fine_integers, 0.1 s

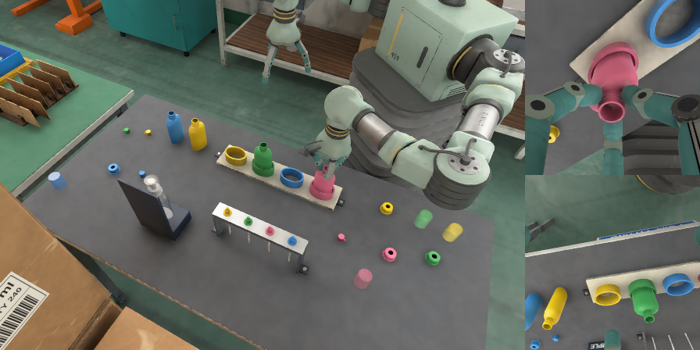R 417 -176 259, 0 0 -100, 0 100 0, 142, tips 0 -82 147, 71 41 147, -71 41 147. L 416 148 126, 0 0 -100, 53 -85 0, 21, tips 0 18 146, 16 -9 146, -17 -9 146. Base. Camera 828 626 861, -25 -57 -79, -92 39 1
41660,-17587,25856,5,-31393,-8,14210,0,-8181,14668,7068,4080,14675,-7069,4079,14675,41604,14793,12554,30210,8571,-4,2094,0,1765,14624,1643,-940,14604,-1659,-889,14603,0,0,0

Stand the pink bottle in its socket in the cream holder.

41666,-17573,25860,5,-31403,-6,14210,0,-8180,14669,7067,4080,14675,-7068,4078,14675,41609,14856,12630,30208,8573,-6,2797,0,2165,14624,2043,-1140,14604,-1959,-1089,14603,3,-2,-1
